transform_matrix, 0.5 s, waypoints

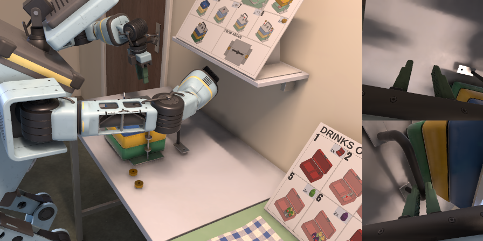R 541 -116 86, -60 25 -76, -78 0 62, 12. L 555 104 156, 20 1 -98, 3 -100 0, 36. Base. Camera -88 -1099 711, 51 72 -48, 84 -54 9
right matrix: -0.156 -0.783 -0.603 0.541 -0.968 0.001 0.249 -0.116 -0.194 0.622 -0.758 0.086; gripper: 0.012
left matrix: 0.980 0.032 0.195 0.555 0.031 -0.999 0.008 0.104 0.196 -0.002 -0.981 0.156; gripper: 0.036
base: 0.000 0.000 0.000

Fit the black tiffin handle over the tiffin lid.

right matrix: 0.141 -0.968 -0.210 0.531 -0.962 -0.184 0.201 -0.238 -0.233 0.173 -0.957 0.088; gripper: 0.000
left matrix: 0.980 0.032 0.196 0.555 0.031 -0.999 0.008 0.104 0.196 -0.002 -0.981 0.156
